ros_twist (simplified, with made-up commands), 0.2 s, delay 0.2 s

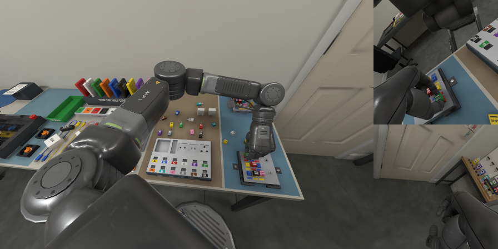R 360 -457 122, 0 0 -100, 98 -20 0, 10, tips 18 29 107, 18 65 108, 7 43 74, -10 40 66, -21 39 59. L 402 15 48, -1 0 -100, 87 49 0, 3, tips 16 -34 124, 16 -61 125, 7 -44 66, -10 -42 59, -22 -40 54. Base. Head 37 46. Camera 112 47 499, 47 42 -77, 60 -80 -7

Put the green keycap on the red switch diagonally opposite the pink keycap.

right_twist: {linear: {x: 0.000, y: 0.000, z: 0.000}, angular: {x: 0.00, y: 0.00, z: 0.00}}
right_gripper: {position: 0.011}
right_thumb: {thumb_x: 0.000, thumb_y: 0.000, thumb_z: 0.000}
right_index: {index_x: 0.000, index_y: 0.000, index_z: 0.000}
right_middle: {middle_x: 0.000, middle_y: 0.000, middle_z: 0.000}
right_ring: {ring_x: 0.000, ring_y: 0.000, ring_z: 0.000}
right_little: {little_x: 0.000, little_y: 0.000, little_z: 0.000}
left_twist: {linear: {x: 0.000, y: 0.000, z: -0.002}, angular: {x: 0.00, y: 0.00, z: 0.00}}
left_gripper: {position: 0.000}
left_thumb: {thumb_x: 0.000, thumb_y: 0.000, thumb_z: 0.000}
left_index: {index_x: 0.000, index_y: 0.000, index_z: 0.000}
left_middle: {middle_x: 0.000, middle_y: 0.000, middle_z: 0.000}
left_ring: {ring_x: 0.000, ring_y: 0.000, ring_z: 0.000}
left_little: {little_x: 0.000, little_y: 0.000, little_z: 0.000}
cmd_vel: {linear: {x: 0.000, y: 0.000}, angular: {z: 0.00}}
head: {pan: 0.00, tilt: 0.00}
